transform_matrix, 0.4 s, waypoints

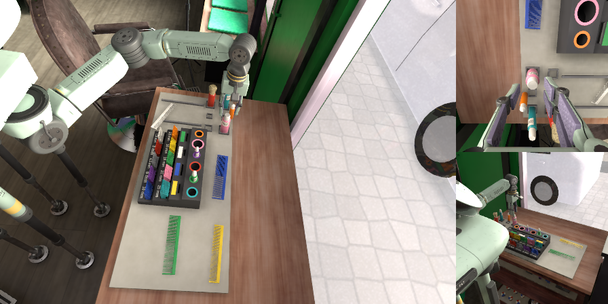R 767 220 134, 0 0 -100, -100 -1 0, 43. Base. Camera 683 -438 798, 11 57 -81, 99 4 16
matrix: 0.008 -1.000 0.001 0.767 -1.000 -0.008 -0.004 0.220 0.004 -0.001 -1.000 0.134; gripper: 0.043
base: 0.000 0.000 0.000

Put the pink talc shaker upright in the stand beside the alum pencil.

matrix: 0.008 -1.000 0.002 0.767 -1.000 -0.008 -0.002 0.218 0.003 -0.002 -1.000 0.101
